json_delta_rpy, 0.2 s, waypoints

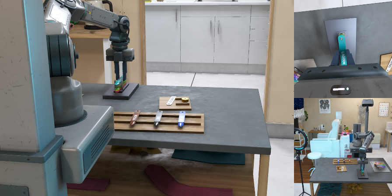R 729 -13 70, 0 0 -100, -2 -100 0, 19. Base. Camera -912 -427 508, 94 17 -30, 18 -98 -2

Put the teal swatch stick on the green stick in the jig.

{"arm": {"position": {"x": 0.1, "y": 0.1, "z": -12.1}, "grip": 0.09}}
